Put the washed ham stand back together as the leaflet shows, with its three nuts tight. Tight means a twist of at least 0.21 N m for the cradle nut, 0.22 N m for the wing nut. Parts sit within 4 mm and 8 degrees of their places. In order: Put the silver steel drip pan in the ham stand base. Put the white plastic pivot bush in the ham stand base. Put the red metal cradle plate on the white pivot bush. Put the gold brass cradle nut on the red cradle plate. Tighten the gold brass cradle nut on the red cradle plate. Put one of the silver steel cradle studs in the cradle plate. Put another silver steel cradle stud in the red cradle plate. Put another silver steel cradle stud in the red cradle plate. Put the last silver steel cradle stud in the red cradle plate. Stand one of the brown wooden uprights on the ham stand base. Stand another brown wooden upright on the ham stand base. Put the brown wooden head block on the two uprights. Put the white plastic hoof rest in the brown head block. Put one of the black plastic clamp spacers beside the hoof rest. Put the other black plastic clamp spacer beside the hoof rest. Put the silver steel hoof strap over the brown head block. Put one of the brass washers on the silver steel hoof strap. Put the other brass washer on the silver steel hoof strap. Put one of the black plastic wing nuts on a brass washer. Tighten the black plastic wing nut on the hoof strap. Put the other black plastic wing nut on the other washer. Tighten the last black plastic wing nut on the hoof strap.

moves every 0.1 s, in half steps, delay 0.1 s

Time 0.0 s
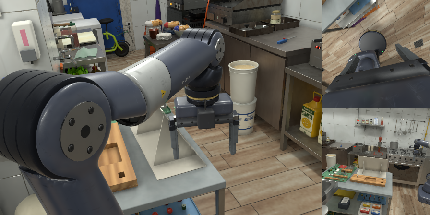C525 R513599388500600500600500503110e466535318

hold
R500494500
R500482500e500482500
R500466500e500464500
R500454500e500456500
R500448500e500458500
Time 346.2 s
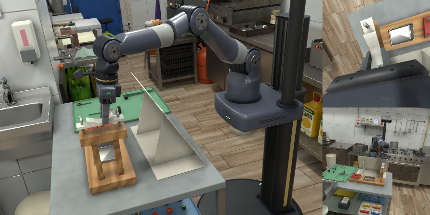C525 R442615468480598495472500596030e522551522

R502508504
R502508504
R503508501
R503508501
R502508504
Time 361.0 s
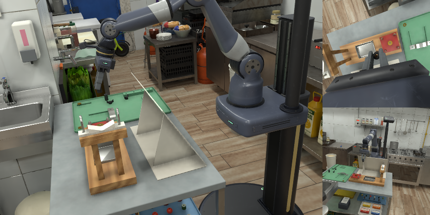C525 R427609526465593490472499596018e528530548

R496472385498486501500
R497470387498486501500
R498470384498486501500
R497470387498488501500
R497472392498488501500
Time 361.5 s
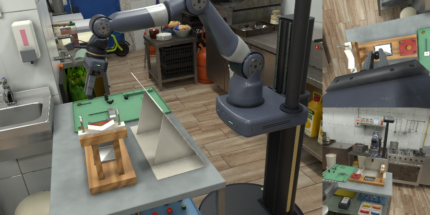C525 R426601494467593486460500592018e525536535

R498476398498488501500
R498484409499488503500
R498492424499490503500
R500500441498494501500
R499506459498496501500
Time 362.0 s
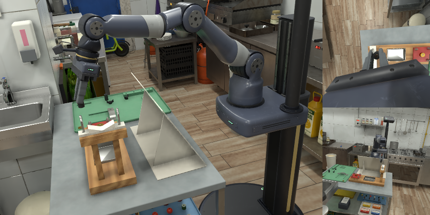C525 R425597470467593482451499587018e518548521

R499506474500496500500
R501504487
hold
R503500501498500501500
hold
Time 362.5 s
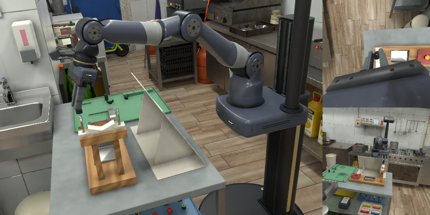C525 R424599463468593481449500586018e516554517

R502498504
hold
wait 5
R502500504
R502504505
R502506505
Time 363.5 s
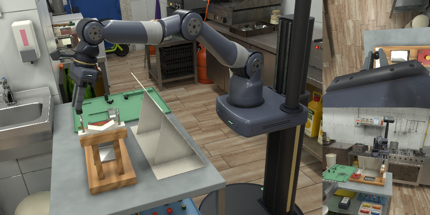C525 R424599463468593481449500586018e516553517

R502508504
R502508504
R502508504502498499500
R502508504
R501510502500500500500
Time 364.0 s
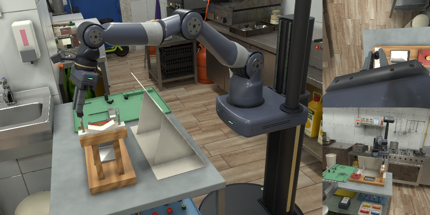C525 R424602463468593481448500586018e516553517

R503510501
R503508503
R502508504
R501508502
R501508502
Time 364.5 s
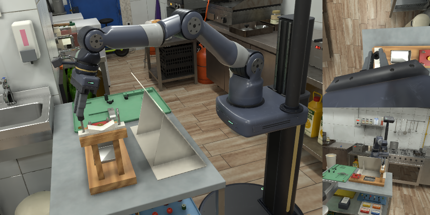C525 R424605463468593481448500586018e516552517

R502508504
R502508504
R501508502
R503508501
R503510503
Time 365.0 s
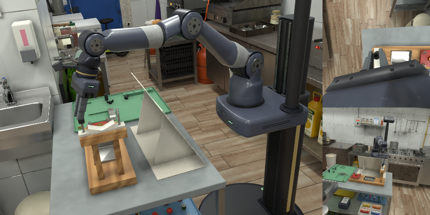C525 R424608463468593481448500586018e516553517

R502508504
R501508502
R501508502
R502510504
R502510504
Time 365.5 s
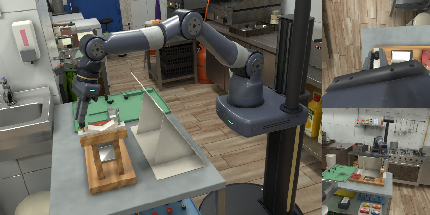C525 R424611463468593481448500586018e516553517

R501508502
R503508501
R503508503
R502508504
R501508502
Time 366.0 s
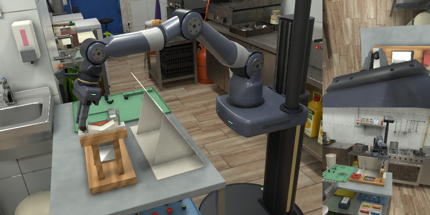C525 R424614463468593481448500586018e516553517

R501510502
R502510504
R502508504
R502508504
hold
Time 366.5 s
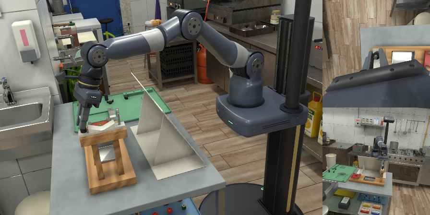C525 R424616463468593481448500586018e516553517

hold
R501498502500500500500
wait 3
R502498504500500500515
R502498504500500500513
hold
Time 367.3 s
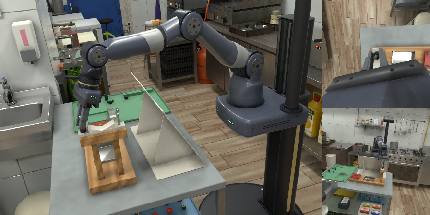C525 R424616463468593481448500586018e516553517

R503498501
hold
R503494503
R502486504
R502470504
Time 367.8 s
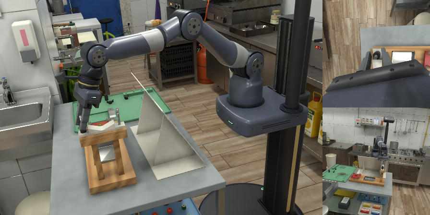C525 R424616463468593481448500586031e516553517

R502454504
R503450503
R503460503
R501476502
hold
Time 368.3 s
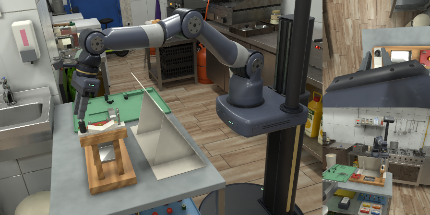C525 R425606463468593481448500586031e517552518

hold
R503498503
hold
hold
R501492502
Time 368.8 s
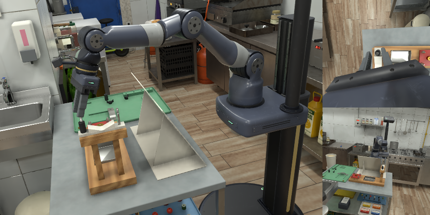C525 R424605463468593481448500586031e517552518

R501484502
R502478504
R502474504
R502472504
R502476504
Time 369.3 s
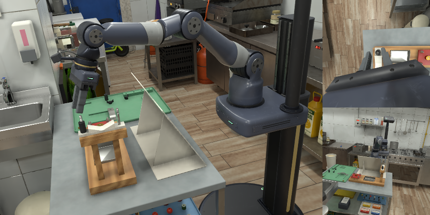C525 R424600463468593481448500586031e516553517

R502484504
hold
R503498501
hold
hold
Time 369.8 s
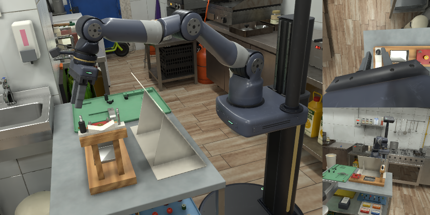C525 R424597463468593481448500586031e516553517

R502498504
hold
R501498506
hold
hold
hold
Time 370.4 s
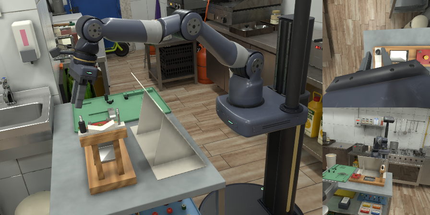C525 R424597464468593481448500586031e516553517

B500498500
B503490500
B507478500
B509471500
B507475500
B503487500
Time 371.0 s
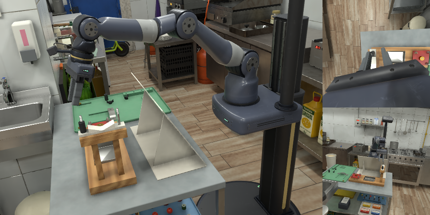C525 R421597469468593481448499586031e511553525

R507498497500500500500
hold
hold
hold
hold
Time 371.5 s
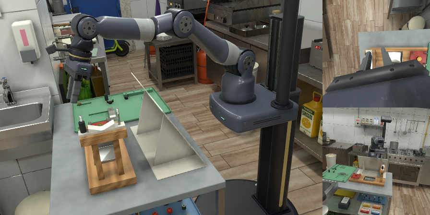C525 R418597473468593481448500586031e510553527

hold
hold
R500500515497506499500
R500504529495514498510
R500508548491526495500
R499512566490536493500
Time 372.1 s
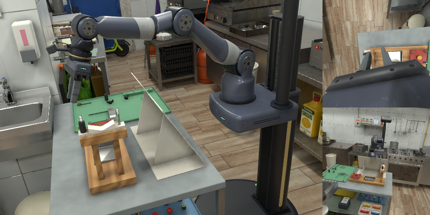C525 R418598476468593481451501587031e511551529

R496516583488546492500
R496520594485552491500
R495522601482554490500
R495522601483554492500
R494524599483556492500
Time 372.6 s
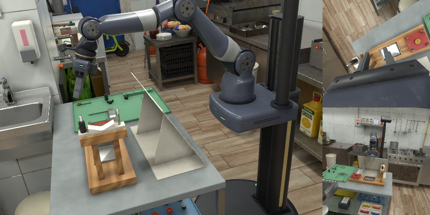C525 R417603499467593483496516599041e514541541

R496524598483556492500
R495526601483556492500
R494526599483554492500
R494528599483554492500
R496530598483556492500
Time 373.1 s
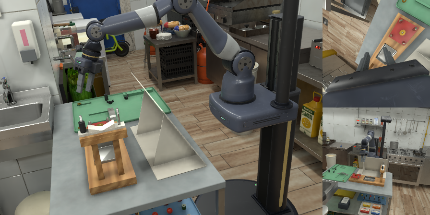C525 R415611526466593486547530583041e516536552

R496530598484554494500
R495532601484556494500
R495534601482556495500
R495534596482554495500
R496534598482554495500
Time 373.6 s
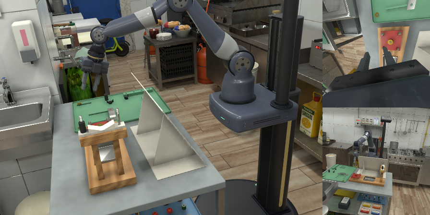C525 R413620553465593489584536541041e514537563

R496536598482556495500
R496536598483556497500
R494538599483556497500
R495538596483554497500
R496540598482554495500
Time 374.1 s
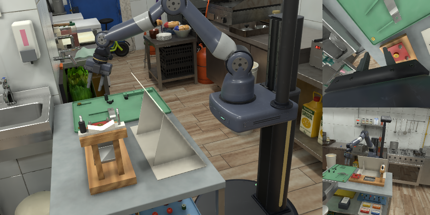C525 R412629578464593491593535492041e510541574

R496542598483556497500
R494542599481556497500
R495542596482554499500
R497544600482556499500
R495544596481554497500
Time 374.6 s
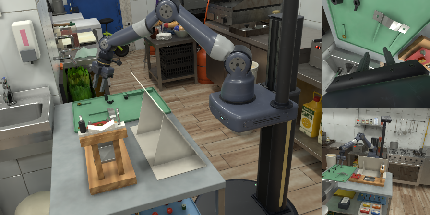C525 R410641605464593494576525440041e504550588

R495544595481554497500
R495546595484554498500
R497544591485552500500
R497540580485546500500
R497534572487540499500
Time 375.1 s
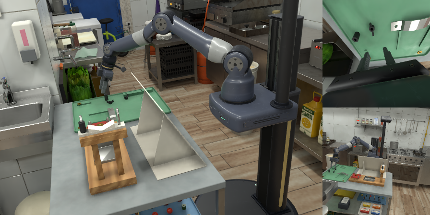C525 R409655634463593497531509405041e500566602

R499528555491532500500
R500520539494524501500
R501512526496514502500
R500506515498508501500
R501500506498504501500
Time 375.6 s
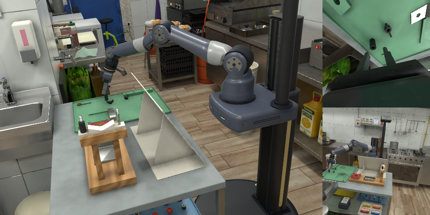C525 R408663648463593498504499400041e498578609

hold
R502498499
hold
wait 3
R503498497
R504498494
